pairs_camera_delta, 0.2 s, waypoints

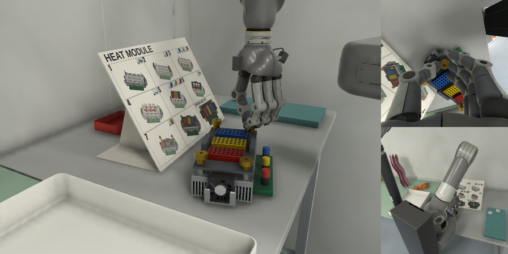R 152 -25 786, 0 93 36, 52 30 -80, 16, tips 0 -20 176, 30 17 178, 0 19 178, -30 17 178. Base. Camera 361, 0 -94 -35

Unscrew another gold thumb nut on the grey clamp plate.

position x=-1 y=-6 z=-2 rotation rx=+0.0 ry=+5.6 rz=+2.1 grip=-16 thumb thumb_x=+0 thumb_y=+5 thumb_z=-1 index index_x=+0 index_y=+0 index_z=+0 middle middle_x=+0 middle_y=-12 middle_z=-4 ring ring_x=+0 ring_y=+0 ring_z=+0 | base forward=+0 left=+0 turn_left=+0.0
